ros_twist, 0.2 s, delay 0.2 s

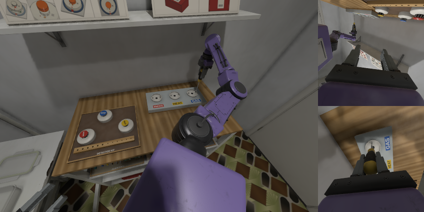R 123 -803 217, 0 0 -100, -57 82 0, 30. L 396 81 194, 0 -100 -6, 100 0 0, 60. Base. Head -62 49. Camera 86 -69 648, 30 -58 -76, -89 -46 0

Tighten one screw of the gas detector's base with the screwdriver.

right_twist: {linear: {x: 0.005, y: 0.008, z: -0.004}, angular: {x: -0.02, y: -0.01, z: 1.74}}
right_gripper: {position: 0.020}
left_twist: {linear: {x: 0.000, y: 0.000, z: 0.000}, angular: {x: 0.00, y: 0.00, z: 0.00}}
left_gripper: {position: 0.060}
cmd_vel: {linear: {x: 0.000, y: 0.000}, angular: {z: 0.00}}
head: {pan: 0.00, tilt: 0.00}
